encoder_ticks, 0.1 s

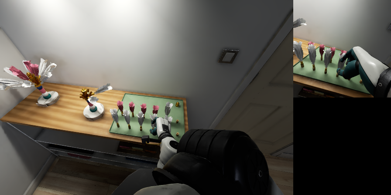R joints -48 9 135 -49 -47 97, 260 -325 982, 56 -4 -83, 45 -82 34, 14, tips 15 27 124, 15 67 125, 7 44 74, -10 40 66, -22 39 60. Torso joints 447. Base. Head -46 46. Camera 44 -61 1552, 49 -50 -72, -72 -70 0
1506,2151,3580,1485,1512,3153,14,15,27,124,15,67,125,7,44,74,-10,40,66,-22,39,60,447,0,0,2048,1528,2569

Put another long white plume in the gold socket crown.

1473,2148,3566,1456,1465,3286,14,15,27,124,15,68,125,7,44,74,-10,40,66,-21,39,60,447,0,0,2048,1529,2569
